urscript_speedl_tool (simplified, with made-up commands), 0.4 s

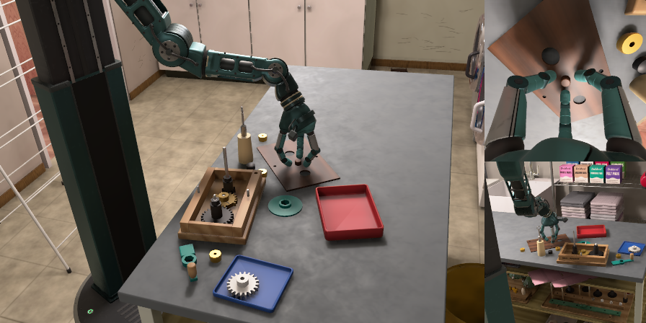R 98 725 1180, 0 100 0, -74 0 68, 36, tips 0 -26 153, 23 13 153, -23 13 152. Base. Camera 747, -4 52 85, 100 7 0

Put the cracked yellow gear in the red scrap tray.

speedl(in_tool([0.000, 0.002, -0.019, 0.00, 0.00, 0.00]), a=5)
rq_move(195)
set_thumb([0.000, 0.000, 0.000])
set_index([-0.004, -0.001, 0.001])
set_middle([0.002, -0.001, 0.000])
set_base([0.000, 0.000, 0.000])
